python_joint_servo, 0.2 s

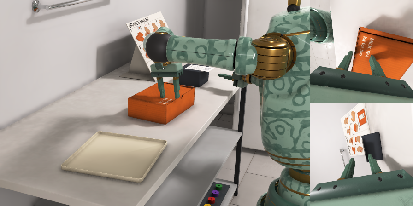R joints 65 79 -105 122 -33 -82 63, 506 -390 86, 99 -10 1, 1 0 -100, 40. L joints 103 16 -98 81 133 -104 10, 518 48 89, -16 -1 -99, 99 4 -16, 51. Torso joints 234. Base. Camera -284 1415 632, 50 -79 -34, -84 -54 1
right.servo_j([1.139, 1.375, -1.829, 2.129, -0.572, -1.437, 1.106])
right.gripper.move(0.040)
left.servo_j([1.803, 0.274, -1.708, 1.419, 2.322, -1.808, 0.167])
left.gripper.move(0.051)
torso.move(0.234)
base.move(0.000, 0.000, 0.000)

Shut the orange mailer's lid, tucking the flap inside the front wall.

right.servo_j([1.145, 1.338, -1.816, 2.067, -0.571, -1.407, 1.111])
right.gripper.move(0.035)
left.servo_j([1.832, 0.272, -1.692, 1.406, 2.364, -1.830, 0.165])
left.gripper.move(0.052)
